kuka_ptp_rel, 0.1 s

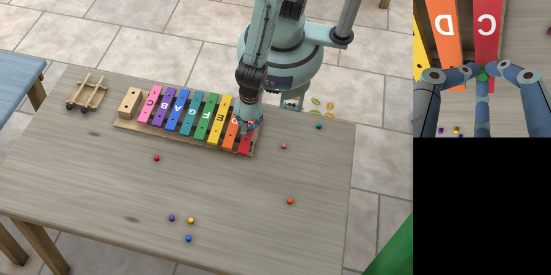R joints 7 20 130 4 21 -71, 345 -43 88, 1 1 -100, 50 87 1, 12, tips 0 -13 145, 12 7 145, -13 8 146. Torso joints 264. Base. Camera 1243 63 1235, -58 -16 -80, -26 97 0

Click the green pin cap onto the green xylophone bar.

PTP_REL {A1 4.04, A2 -1.20, A3 1.86, A4 1.82, A5 -0.47, A6 -5.72}
GRIP(0.0)
